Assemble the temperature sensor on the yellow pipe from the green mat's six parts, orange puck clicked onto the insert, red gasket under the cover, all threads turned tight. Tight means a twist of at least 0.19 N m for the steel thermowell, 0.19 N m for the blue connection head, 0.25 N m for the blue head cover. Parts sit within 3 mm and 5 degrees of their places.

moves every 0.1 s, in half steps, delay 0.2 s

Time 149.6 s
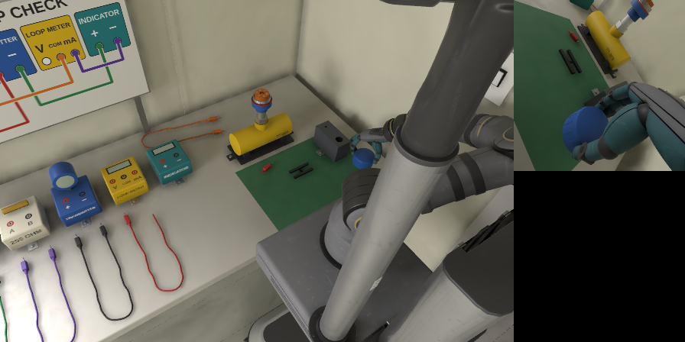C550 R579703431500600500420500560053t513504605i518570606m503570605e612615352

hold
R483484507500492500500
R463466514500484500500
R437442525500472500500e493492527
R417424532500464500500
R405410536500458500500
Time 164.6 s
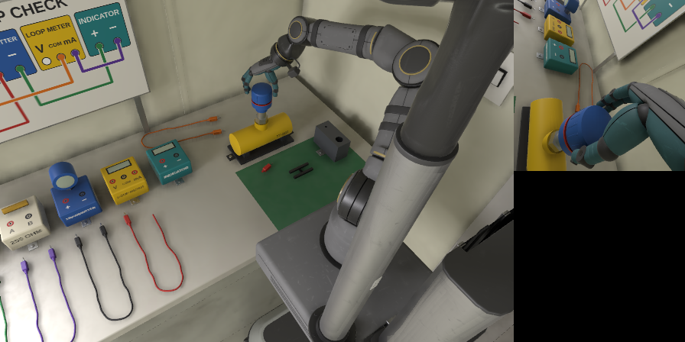C550 R505668460502600502400502502066t513500604i518579606m503578605e578611400

R504504499496368501500t500506500i500496500m500495500
R503504498494396499500t500506500
R502504496494434499500t500506500i500496500m500495500
R503502498t500501500i500496500m500495500
R503502498497486500500m500495500
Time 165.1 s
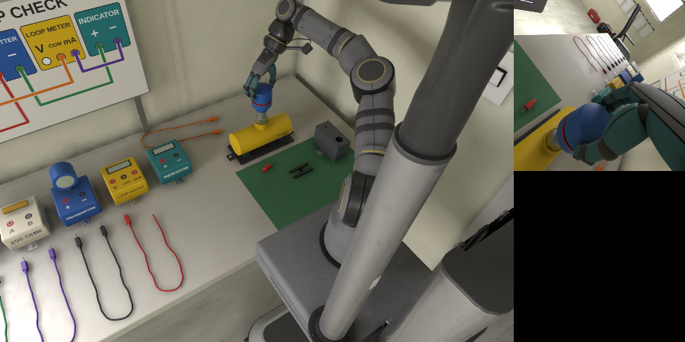C550 R505668460500600501433500426055t513506604i517574606m503573605e560626413

Ri500496500m501500500
Rt499505500i500499500m501499500
Rt500511500i500497500m501498499
R502500499500512500500t501515499i500494500m500495499
R500500500500534500500e547490493
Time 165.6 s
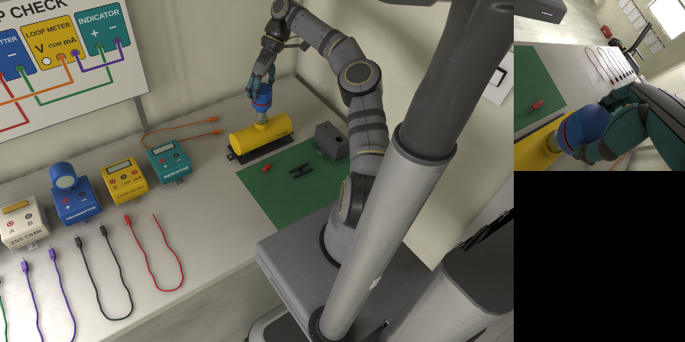C550 R505669460500600500435500424054t513506604i517573606m503572605e557628414

R500500500500568500500i500493500m500494500
R499500498500604500500
R499498498500630500500
R499500498498646501500
R497500500500652503500
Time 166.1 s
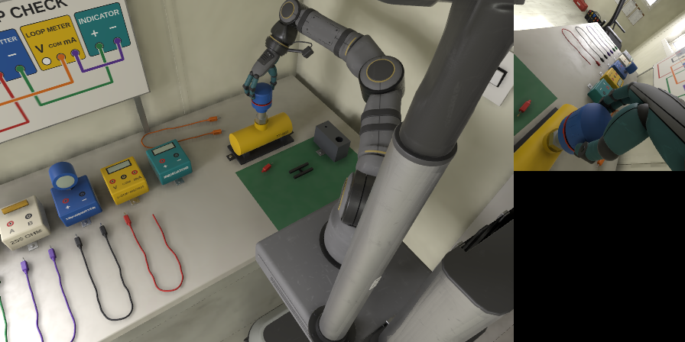C550 R505669460501600501405502470053t513507604i518573606m503572606e572621409

R497500500500654503500
R496502498500654503500
R497506500500654503500
R498504501501648502500
R500500503501640502500t504514500
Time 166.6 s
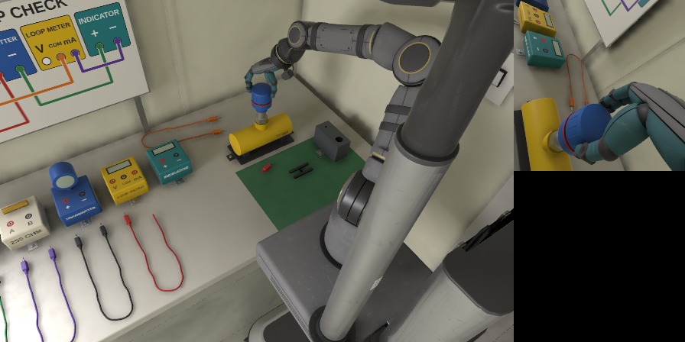C550 R505669460502600498426502567053t511507604i518572606m503572606e571596389

R500494503504632502500
R500490503504632502500e408488465
R499492506506638501500
R499492506504646499500
R500494507505652497500
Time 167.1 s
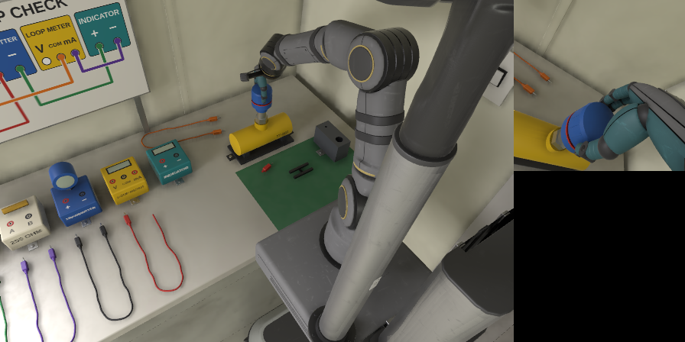C550 R505669460499600497508503600053t513508605i518574606m503573606e548587377

R499494506505654497500
R501494504502654496500
R502494503502654496500
R501496502499652496500t502511499i500495500m500495499
R501496502499634496500t501504500i500498500m500498500
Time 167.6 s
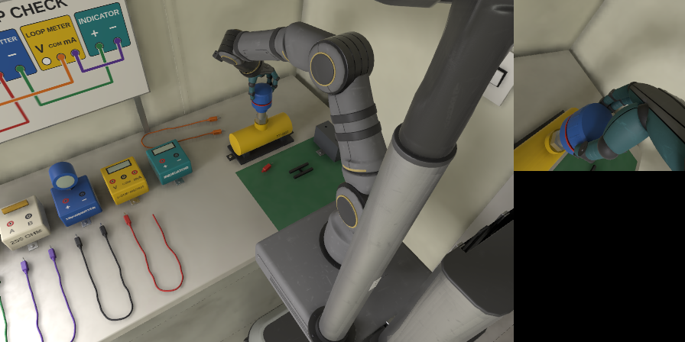C550 R505669461498600500590502543053t513506605i518572606m503572606e533598388

R502496499498604497500t501500500i500501500m500501500
R502496499499548498500t501499500i500502500m500502500
R500496497499492498500t501499500i500502500m500502500e507496500
R499498498499432498500t501498500i500503500m500502500
R499498498500390500500t500496500i500504500m500504500
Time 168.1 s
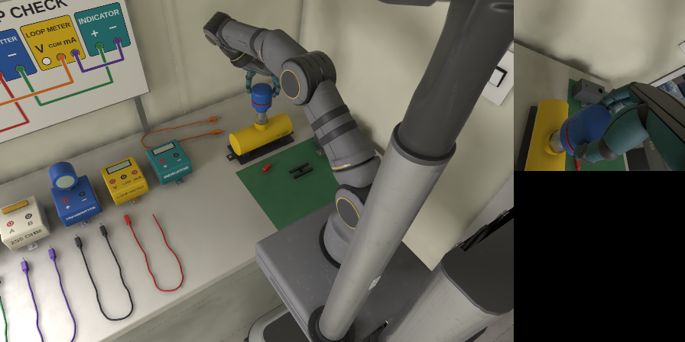C550 R505669461500600500600500495057t513505605i518574606m502574606e526611397

R497498500500362500500t500496500i500502500
R498498497502352499500i500502500m501503500
R499498496502348499500m501502499
R498500494502348499500
R498500494500348500500
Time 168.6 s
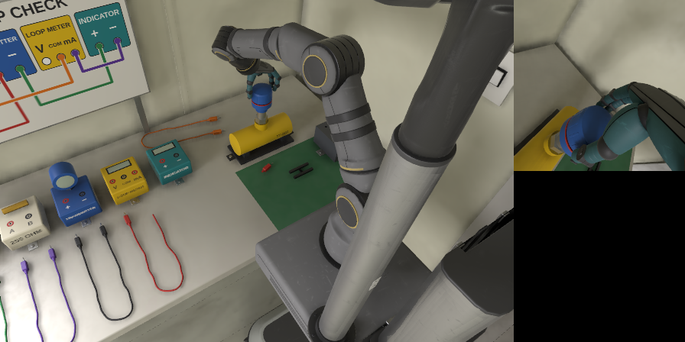C550 R505669461500600500569500572065t513500605i518578606m503578606e537594385

R500500493500350500500
R502498496501360502500
R503498500501370502500e581494506
R502498503501376502500
R502498506501372502500
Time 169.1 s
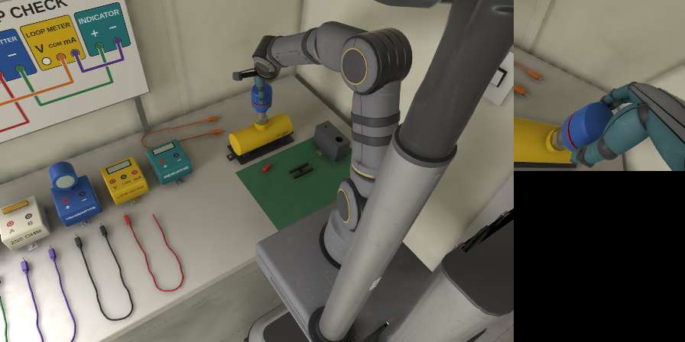C550 R504670459501600498477502597066t513500605i518578606m503579605e550587376

R502492506501364504500
R502488506500356507500
R505484507501350509500
R506488505499348508500
R508494504499348506500
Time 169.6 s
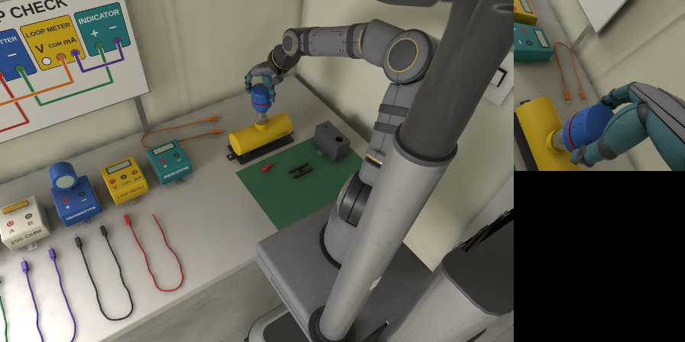C550 R504669459503600500405502530066t513500605i518578606m503579605e574600392

R507498503498346504500
R507502503497352502500t500503500i500499500m500497500
R506504501496372501500t500504500i500497500m500495500
R504504499494400499500t500504500m500495500
R502502496494436499500t500504500i500497500m500495500
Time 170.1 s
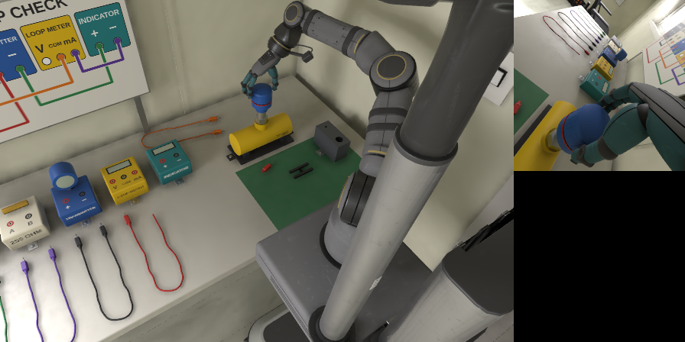C550 R505669460500600502421501438060t513503605i518576606m503576605e567622411

Rt499504500i500497500m500495500
Rt499504500i500497500m500495500
Rt499499500i500497500m500501500
Rt500499500i500497500m500501500
Rt500502500i500501500m500499500
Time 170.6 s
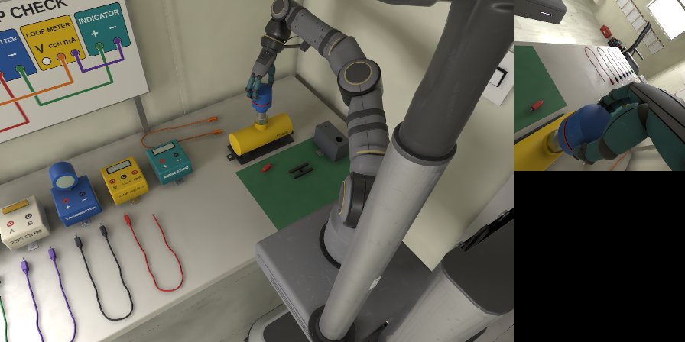C550 R505669460500600500436500423055t513505605i518573606m503572605e557627413

Rt500508500i500498500m500496500
R501500502500506500500t501513500i500494500m500495500
R501500502500526500500t501517499i500490499m501494499
R500500500500552500500e568476486
R500500500500590500500t501517498i499490499m500492499
R499500498500620500500
R497500500501642502500
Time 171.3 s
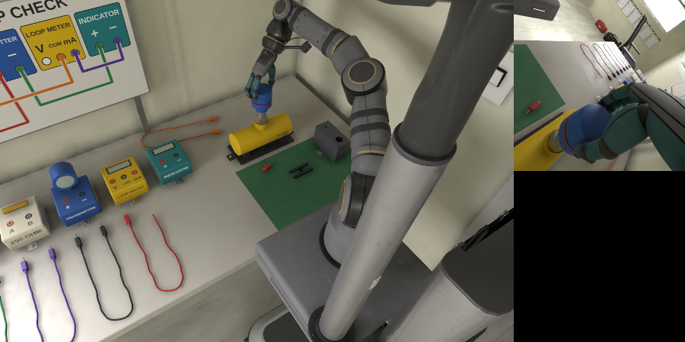C550 R505669460500600500425500434053t512507605i518572605m504572605e565624412

R497500500501650502500
R497500500500654503500
R497502500500654503500
R499504498498652501500
R500506500500648500500
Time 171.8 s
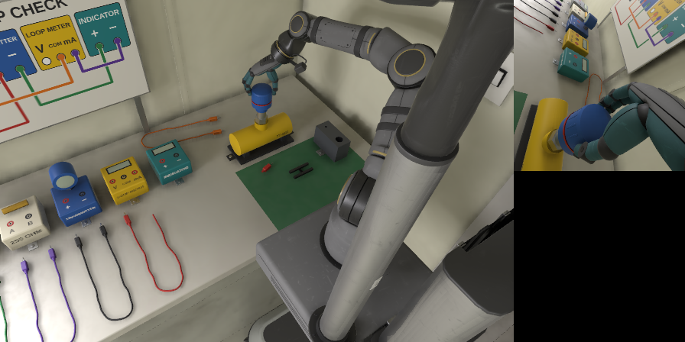C550 R505669460501600500403501523052t513506604i517571605m503571605e576603394

R501502502501638502500
R501498502502628503500
R500496503502626503500t504516499e402480449
R501496504503632500500
R501496504503640498500
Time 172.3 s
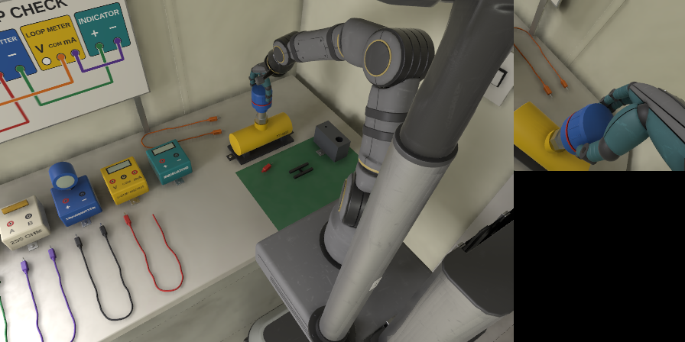C550 R505670460500600498463502593052t511507604i517572605m503572605e551587377

R501496504505648497500
R501496504505652497500
R501498504502654496500
R501498504502654496500
R501498502499654496500
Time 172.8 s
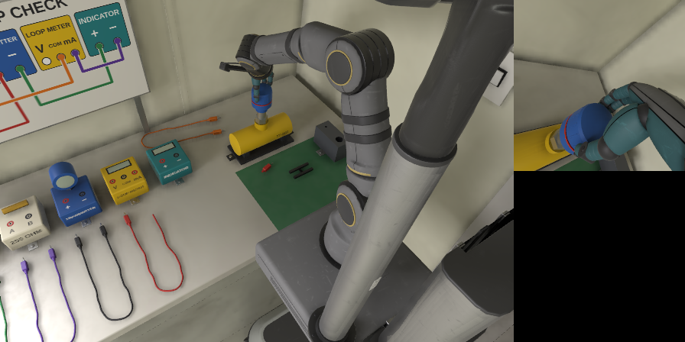C550 R505669461498600499555502584052t513506604i517572605m503571605e537593383

R500498500499646496500t501511500i500495500m501496499e435608581
R502498499498624497500t501502500i500499500m500499500
R502498499498584497500t501499500i500501500m500501500
R500498497499526498500t502498500i500502500m500501500
R499498498499466498500t502498500i500502500m500502500
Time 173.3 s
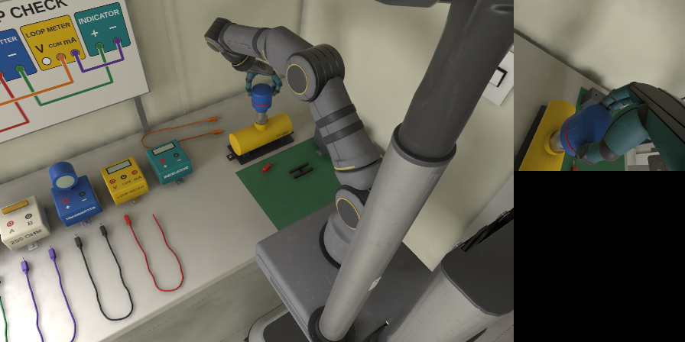C550 R505669461499600500600501502054t511505604i517572605m503572606e526610397

R499498498499412498500t501498500i500503500m500502500
R497498500500378500500t501495500i500505500m500505500
R498498497500358500500t500497500
R499498496502350499500m501503500
R498500494502346499500
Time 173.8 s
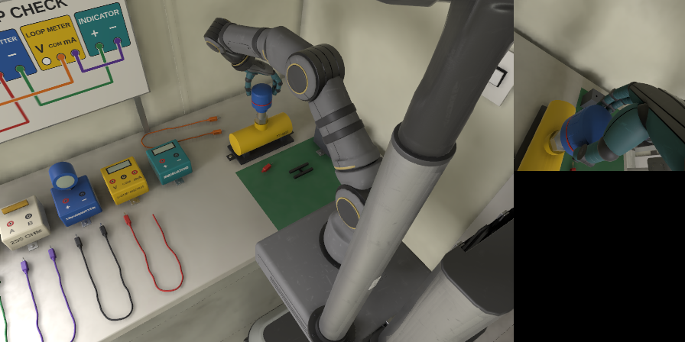C550 R505669461499600500593501537063t513501604i517577605m503577606e531599389

R498500494502348499500
R498500494500350500500
R501500494500354500500
R502498499501364502500e575486491
R504498502503376500500
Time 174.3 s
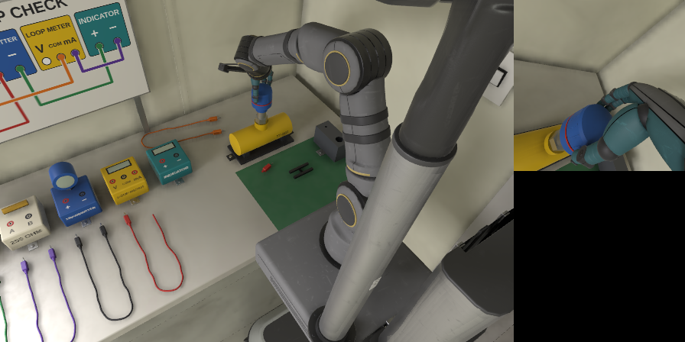C550 R504669460500600499516501599065t513500604i517578605m504578606e545587376

R503498505502378503500
R501498504502372503500
R501492504501362504500
R502486506500354507500
R505484507500350507500
